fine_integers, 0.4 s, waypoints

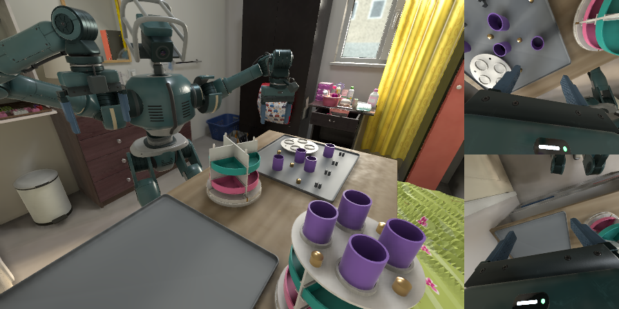R 370 -261 1068, 0 0 -100, -26 96 0, 110. L 442 285 999, 0 -1 -100, -45 -89 0, 82. Base. Camera 970 -287 1240, -72 52 -46, 57 82 2
36967,-26128,106778,-4181,31109,-5,10957,44199,28539,99858,30511,-7291,51,8173,0,0,0

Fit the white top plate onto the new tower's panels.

36972,-26150,106760,-4180,31110,-18,10957,42222,41212,92278,28196,-13690,12,8173,-1,-20,3
